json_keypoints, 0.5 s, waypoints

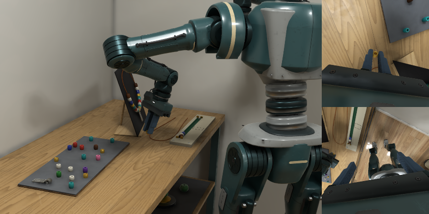R 284 49 361, 0 0 -100, 0 -100 0, 110. L 253 392 69, 1 31 -95, 87 47 16, 15. Base. Camera -1216 732 601, 93 -24 -28, -24 -97 4
{"right": {"points": [284.3, 49.0, 481.0, 284.4, 114.0, 360.9, 284.2, -16.0, 361.0]}, "left": {"points": [252.3, 355.5, 183.6, 268.4, 400.5, 72.2, 238.3, 384.1, 66.6]}, "base": [0.0, 0.0, 0.000]}

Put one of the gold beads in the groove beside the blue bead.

{"right": {"points": [284.2, 48.9, 480.9, 284.3, 113.9, 360.9, 284.1, -16.1, 360.9]}, "left": {"points": [279.4, 299.5, 184.4, 319.7, 298.6, 70.3, 298.1, 275.6, 67.2]}, "base": [-0.1, 0.0, 0.000]}
